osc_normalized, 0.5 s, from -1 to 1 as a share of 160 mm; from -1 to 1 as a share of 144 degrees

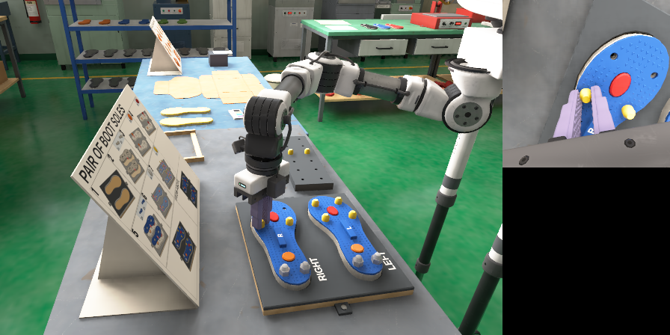R 734 282 52, 0 0 -100, -65 -76 0, 14. Base. Camera 743 902 510, 2 -88 -48, -100 -3 2

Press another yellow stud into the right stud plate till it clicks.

[-0.001, -0.003, 0.000, 0.000, 0.000, 0.000, 1.00, 0.000, 0.000, 0.000]
